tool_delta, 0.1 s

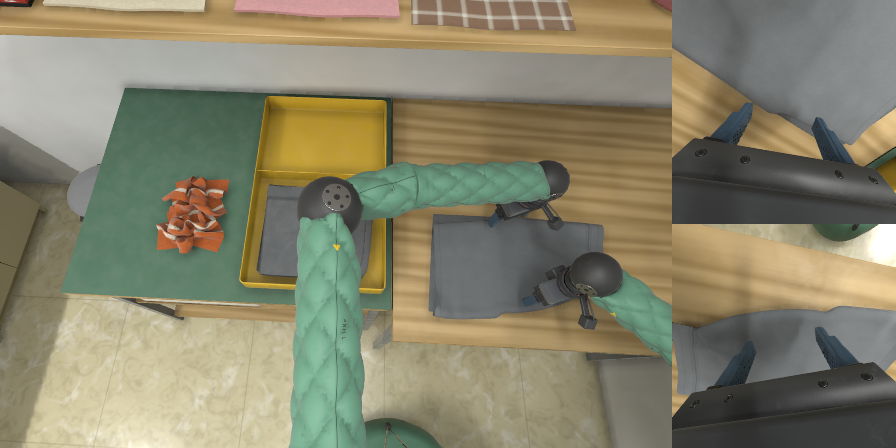R 509 961 187, 0 100 -1, -94 0 -34, 83. L 453 961 396, 0 100 0, -94 0 -33, 84. Base. Camera 1046, -1 93 37, 100 1 0

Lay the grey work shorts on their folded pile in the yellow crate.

R496512506500500517500 L501483505501500517499 B500500500
